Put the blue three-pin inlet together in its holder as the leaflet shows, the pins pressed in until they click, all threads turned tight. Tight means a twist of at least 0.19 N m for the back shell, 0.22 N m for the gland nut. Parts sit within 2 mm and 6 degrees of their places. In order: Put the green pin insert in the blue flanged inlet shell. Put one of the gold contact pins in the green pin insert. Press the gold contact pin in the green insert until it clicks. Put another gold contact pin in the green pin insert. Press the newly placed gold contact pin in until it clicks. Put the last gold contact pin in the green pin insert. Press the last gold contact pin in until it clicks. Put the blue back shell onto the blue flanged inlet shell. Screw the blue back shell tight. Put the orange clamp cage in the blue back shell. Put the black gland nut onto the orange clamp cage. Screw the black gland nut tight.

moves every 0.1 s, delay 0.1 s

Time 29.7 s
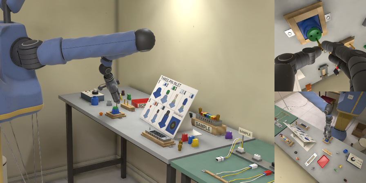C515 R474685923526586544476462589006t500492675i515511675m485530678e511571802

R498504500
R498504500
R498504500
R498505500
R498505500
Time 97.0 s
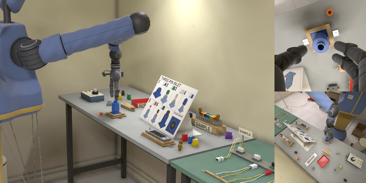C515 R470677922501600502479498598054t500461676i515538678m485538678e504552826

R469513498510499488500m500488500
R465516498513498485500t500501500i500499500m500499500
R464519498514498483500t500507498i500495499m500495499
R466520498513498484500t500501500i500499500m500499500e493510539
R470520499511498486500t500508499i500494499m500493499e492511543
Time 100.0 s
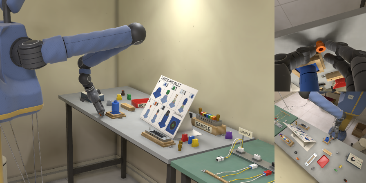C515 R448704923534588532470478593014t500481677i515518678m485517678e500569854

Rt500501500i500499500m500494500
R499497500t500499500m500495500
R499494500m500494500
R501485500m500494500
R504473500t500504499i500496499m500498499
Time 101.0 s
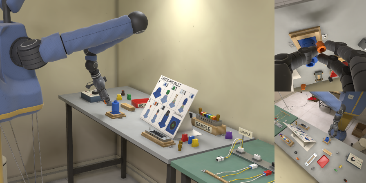C515 R460681923527592529464482592004t500484675i515518679m485504674e503550831

R535481501493489508500e508499449
R527491501495491506500
R517499501497494504500
R508503500
hold
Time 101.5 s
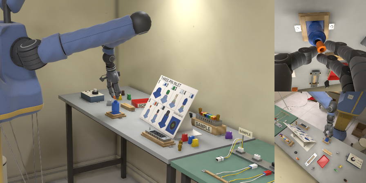C515 R472677923514596524454485587003t500484675i515518679m485503675e505551815

hold
hold
R498499500501500500500
R499501499502501502500
R500503498504501504500
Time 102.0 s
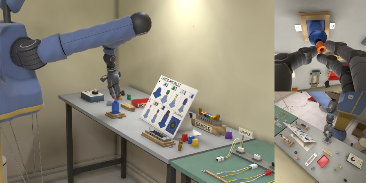C515 R472677923514596525454484587003t500484675i515518679m485503675e506551815

R500503497505502504500
R500503497505501504500i500487495
R499502499
R499502501
R499500503
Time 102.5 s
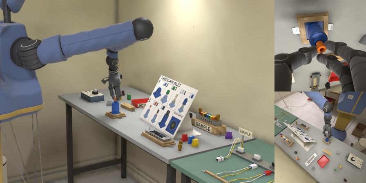C515 R473680922509595531456476587003t500484675i515518678m485503675e508557806

R499500502501500499500
R498499499504500497500
R497500497507500494500
R497500497508500493500e502507486
R496500498508499493500
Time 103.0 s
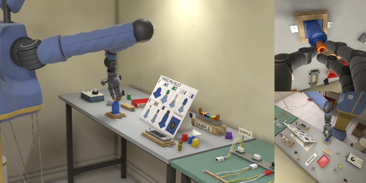C515 R473680922515591538455472585003t500484675i515518678m485503675e508559803

R496501498507499494500
R497503498506500495500
R498504499
R499503500
hold
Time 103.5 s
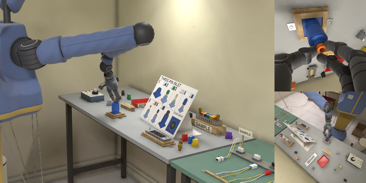C515 R472681922521587545452469582003t500484675i515518678m485503675e509563800

R498500500
R498499500
hold
hold
hold
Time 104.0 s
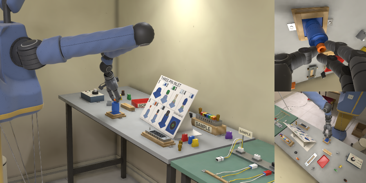C515 R472682922521587545452469582003t500484675i515518678m485503675e509563799

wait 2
Rt500504499i500491497
Rt500501500i500498500
Rt500499500i500501500m500501500
Rt500498500i500503500m500503500
R499498501t500496499i500503499m500505500
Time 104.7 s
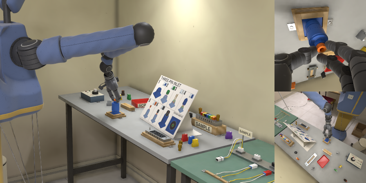C515 R472682921521587545452469582006t500483675i515520679m485504675e509563799

R499496501t500493500i500505499m500510501
R499489500t500483501i500512500m500522503
R498483500t500488501i500509500m500521503
R498482500t500493501m500516502
R498486500
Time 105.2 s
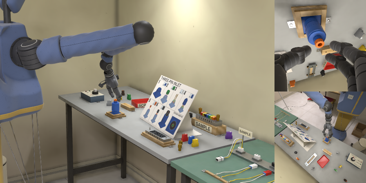C515 R472676922521587545452469582038t500468676i515530678m485527678e508560798

R499492500
R499496500
Rm500501500
hold
R500499502
R507500510499499499500
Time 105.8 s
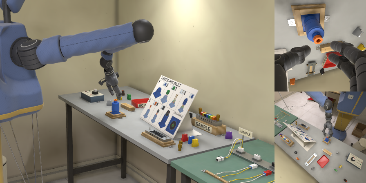C515 R472675922521587545452469582040t500468677i515531678m485530678e508559798

R517502520498497499500e500501511
R528505532496495499500e500501520
R537506540494493499500e500502527
R543506541493492499500e500504529
R547505539494492498500e499503529
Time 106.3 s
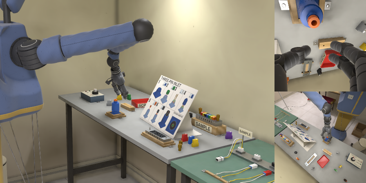C515 R486677936518590541445475580040t500468677i515531678m485530678e508559810

R549504536494492498500e498502530
R551503533494492498500e497502532
R553503531494491498500e497505532
R554503530494491499500e495504536
R554503529494492499500e494506538
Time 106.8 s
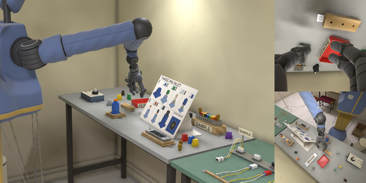C515 R513681954514594532433485572040t500468677i515531678m485530678e506559827

R555501529494492498500e492507542
R556502525494491498500e490507545
R558502520494490499500e488508548
R559502512493490499500e488516546
R560503503493489499500e489526545
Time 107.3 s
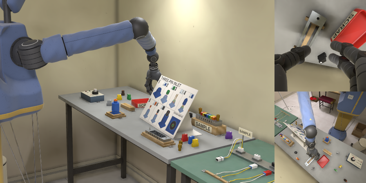C515 R540683965510597524422492563040t500468677i515531678m485530678e502561845

R558504489492488499500e490529538
R554505476492488499500e491529533
R546504463493489500500e496528519
R539504454493490500500e499522509
R532504447494491500500e503520499
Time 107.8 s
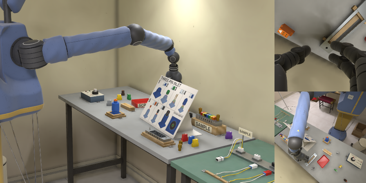C515 R571686955504599512410498544040t500468677i515531678m485530678e499574860

R528503445494491501500
R526504444494491501500
R523504449494492501500
R519506456495493501500
R514509465496495501500
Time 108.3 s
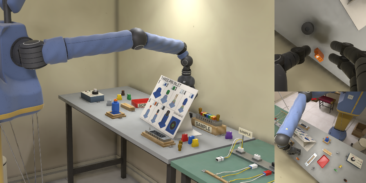C515 R586689928501600503404500529040t500468677i515531678m485530678e501577855

R509510476498497500500
R504509486
R501505494499499499500
hold
hold
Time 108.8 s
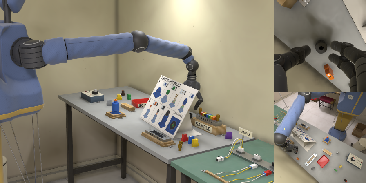C515 R590694919500600500403500524040t500468677i515531678m485530678e502580853

hold
R498507502
R498516505500501500500
R498521505
R498519503
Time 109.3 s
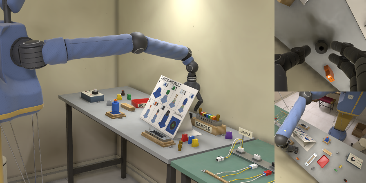C515 R590698921500600500403500525040t500468677i515531678m485530678e501585857

R498514501500500500500
R497510499
R498504499
hold
hold
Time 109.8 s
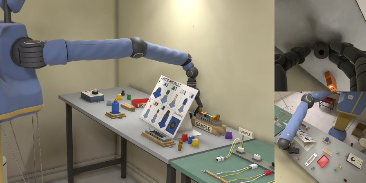C515 R590704922500600500403500525040t500468677i515531678m485530678e500589860

hold
Rt500505500i500494500m500495500
hold
Rt500505500m500495500
Rt500505500i500494500m500495500
Rt500505500i500495500m500495500
Rt500505500i500494500m500495500
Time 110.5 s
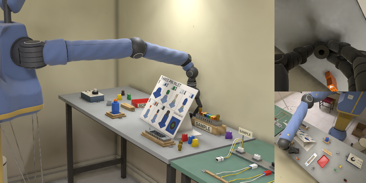C515 R590704922500600500403500525027t500475677i515524678m485524678e500589859

R497497498t500504499i500497499m500498499
R496495499t500512495i500491496m500492497
R494485502t500520492i500485494m500486495
R490475508500499500500t500522491i500482493m500483494
R481466519500494500500m500483494
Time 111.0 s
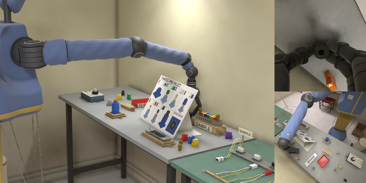C515 R590701923500600500403500525022t500477676i515522678m485522678e500585858

R471465529500487500500
R464471538500476500500
R460480542500467500500e487489525
R458487545499462500500e485496530
R458489546500460500500e484499532
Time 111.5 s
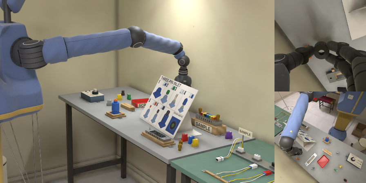C515 R574687941500600500401500486022t500477676i515522678m485522678e497573864

R456489543500458501500e485496527
R453489539500456501500e487492520
R448488530500452500500e492485509
R444488520500450500500e497482498
R441488506500449500500e502477486
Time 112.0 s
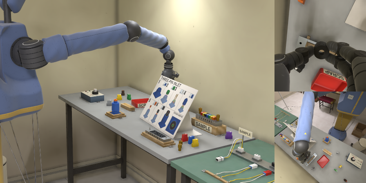C515 R550683960500600500441500419022t500477676i515522678m485522678e493563868

R440489495500450501500e507481476
R441490484500452501500e509480470
R443492476500455501500e508478469
R445492470500457501500e510484465
R446492467500459502500e511491465
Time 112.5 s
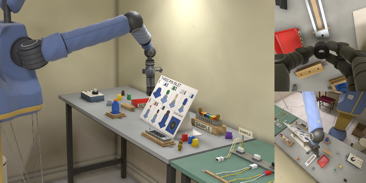C515 R520678955501600500524500403022t500477676i515522678m485522678e497550852

R447493466499459502500e507488469
R447493467499459501500
R447493467499460501500
R447493466499461501500
R449493467499461501500
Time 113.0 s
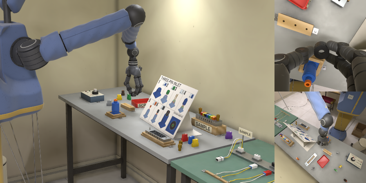C515 R493675938501600500583500444022t500477676i515522678m485522678e498541837

R452494469499463501500e497483485
R459496473499469501500e497486488
R466499479499475501500
R475502485499483501500
R484504491500490501500
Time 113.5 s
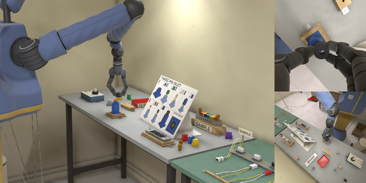C515 R473674925501600500600499494022t500477676i515522678m485522678e496534832

R492503496
hold
hold
R499502501498500496500
R499505501498500491500
